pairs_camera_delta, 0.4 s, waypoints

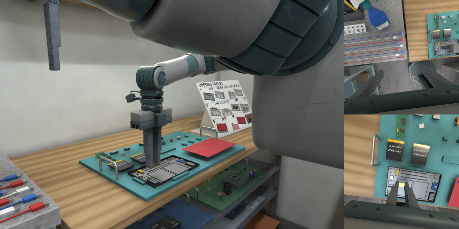R -59 147 739, 1 98 20, 68 -15 72, 20. L -270 -86 401, 0 98 20, 66 -15 74, 128. Base. Camera 345, 0 -98 -20

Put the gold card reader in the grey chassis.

R: position x=-22 y=+24 z=-32 rotation rx=-0.3 ry=+0.0 rz=+0.5 grip=-1 | L: position x=+0 y=+0 z=+0 rotation rx=+0.0 ry=+0.0 rz=+0.1 | base forward=+0 left=+0 turn_left=+0.0
